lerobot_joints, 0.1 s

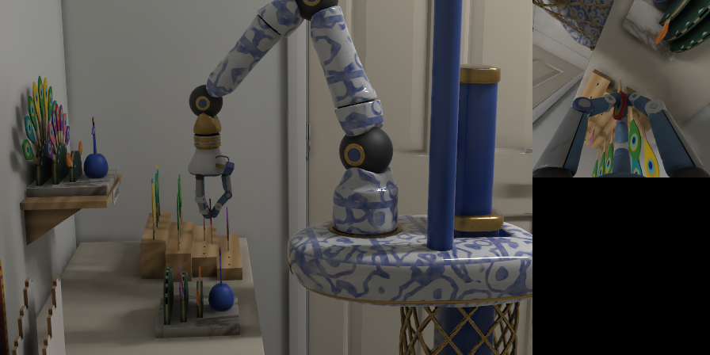R joints 39 14 22 125 -8 42 -12, 393 -116 959, -1 0 -100, 100 1 -1, 0, tips 0 -8 145, 4 4 146, -5 4 145. Torso joints 551. Base. Camera 385 1615 1394, -7 -98 -20, -100 7 -1
{"j1.pos": 38.6, "j2.pos": 14.4, "j3.pos": 21.7, "j4.pos": 125.4, "j5.pos": -8.4, "j6.pos": 41.8, "j7.pos": -11.5, "grip.pos": 0, "thumb_x.pos": 0.0, "thumb_y.pos": -8.0, "thumb_z.pos": 145.4, "index_x.pos": 4.2, "index_y.pos": 4.2, "index_z.pos": 145.8, "middle_x.pos": -5.3, "middle_y.pos": 4.4, "middle_z.pos": 145.0, "t1.pos": 551.5, "forward.pos": 0.0, "left.pos": 0.0, "turn_left.pos": 0.0}

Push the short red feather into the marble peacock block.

{"j1.pos": 32.7, "j2.pos": 13.3, "j3.pos": 23.8, "j4.pos": 124.4, "j5.pos": -7.6, "j6.pos": 43.6, "j7.pos": -4.3, "grip.pos": 32, "thumb_x.pos": 0.0, "thumb_y.pos": 21.9, "thumb_z.pos": 122.3, "index_x.pos": -30.9, "index_y.pos": -18.1, "index_z.pos": 106.6, "middle_x.pos": 28.6, "middle_y.pos": -16.8, "middle_z.pos": 109.1, "t1.pos": 551.5, "forward.pos": 0.0, "left.pos": 0.0, "turn_left.pos": 0.0}
